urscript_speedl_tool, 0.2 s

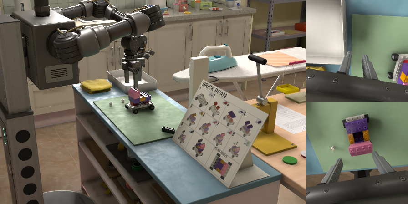R -109 685 1929, 0 100 0, 55 0 -84, 76. L -80 730 2151, 0 100 0, 28 0 -96, 27. Base. Camera 842, 0 38 93, 100 0 0

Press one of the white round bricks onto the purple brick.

speedl(in_tool([-0.108, -0.184, 0.039, -0.01, 0.04, -0.30]), a=5) # right
rq_move(80) # right
speedl(in_tool([0.000, 0.000, 0.000, 0.00, 0.00, 0.00]), a=5) # left
rq_move(192) # left
set_base([0.000, 0.000, 0.00])
